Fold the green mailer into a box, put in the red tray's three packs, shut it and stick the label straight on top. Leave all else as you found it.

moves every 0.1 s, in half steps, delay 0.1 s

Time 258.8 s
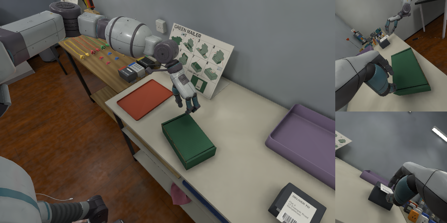C549 R572669270553567552549426547022t521537653i530580655m505579655e503573156 L506658390500600500433500574030t522467653i530417655m506417655e388580451

R500500500 L499500499
hold
hold
hold
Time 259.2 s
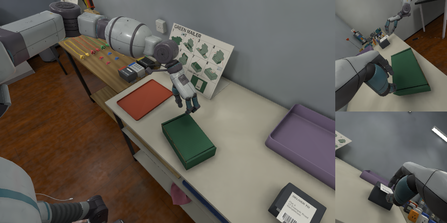C549 R572669270553567552549426547022t521537653i530580655m505579655e503573156 L506658390500600500433500574030t522467653i530417655m506417655e388580451

R510510509503500497500
R521520519507500493500
R526522524507502493500e516544521
R528518526505502494500
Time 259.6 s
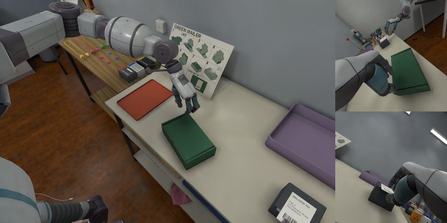C549 R575672273555564554546423544022t521537653i530580655m505579655e504577157 L506658390500600500433500574030t522467653i530417655m506417655e388580451

R528514526
R524516522
R515508514
R504502504
